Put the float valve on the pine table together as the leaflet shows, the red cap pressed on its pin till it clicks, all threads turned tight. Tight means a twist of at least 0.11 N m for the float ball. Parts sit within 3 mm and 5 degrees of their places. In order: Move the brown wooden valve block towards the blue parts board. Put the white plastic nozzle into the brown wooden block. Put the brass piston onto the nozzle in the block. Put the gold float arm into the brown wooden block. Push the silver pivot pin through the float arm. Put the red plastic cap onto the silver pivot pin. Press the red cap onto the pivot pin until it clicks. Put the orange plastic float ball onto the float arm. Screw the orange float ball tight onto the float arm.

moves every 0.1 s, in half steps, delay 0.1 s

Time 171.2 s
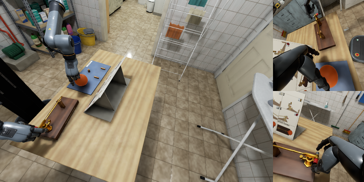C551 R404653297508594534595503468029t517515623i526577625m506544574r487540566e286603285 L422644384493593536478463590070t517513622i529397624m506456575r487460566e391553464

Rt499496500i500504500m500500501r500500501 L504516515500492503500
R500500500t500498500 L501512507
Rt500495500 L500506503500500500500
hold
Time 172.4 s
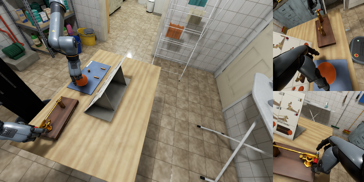C551 R404654296508594534595503468034t517512623i527580625m506544575r487540567e287603285 L423647386490593536475463590070t517513622i529397624m506456575r487460566e391554465

Rt500512500i499488500
Rt500507500i499489500
Rt501506499i500496499m500500499r500500499
Rt502517497i499489497m500500497r500500497 L500500500
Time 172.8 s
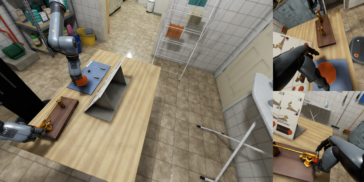C551 R404654297508594534595503468024t516517624i526570625m506544575r487540567e287603285 L423647386490593536475463590070t517513622i529397624m506456575r487460566e391554465

Rt503529493i498478492
Rt503532491i498476491m500500497r500500497
Rt504536489i498472489m500500497r500500497
Rt506536489m500500497r500500497
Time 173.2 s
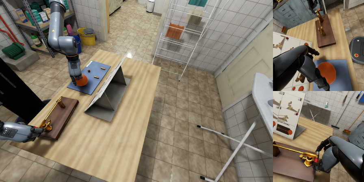C551 R404654297508594534595503468020t514519623i525567624m506544571r487541563e287603285 L423647386490593536475463590070t517513622i529397624m506456575r487460566e391554465

Rm500500497r500500497
Rt507534490i498474490m500500497r500500497
Rt507531491i498477491m500500497
Rt507528493i498480493m500500497r500501497
